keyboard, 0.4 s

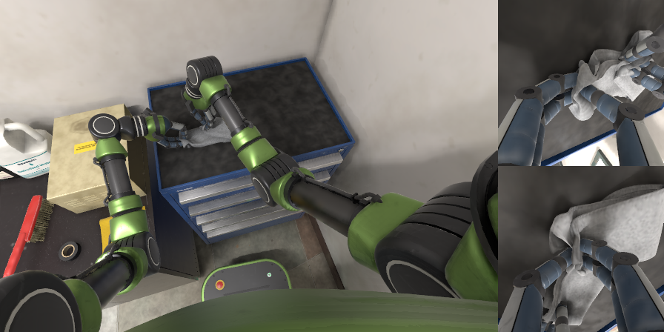R -147 681 529, 15 99 -7, 90 -17 -40, 1, tips 0 -13 147, 12 5 148, -12 5 148. L -226 681 462, 48 85 23, 76 -53 37, 0, tips 0 7 145, 12 -9 146, -12 -9 147. Base. Camera 1311, 0 89 46, 100 0 0

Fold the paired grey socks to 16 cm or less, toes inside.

R> d6 r21 s18 i1 q8 j5 x1 thumb 0 22 -14 index 0 -19 -11 middle 0 -18 -10
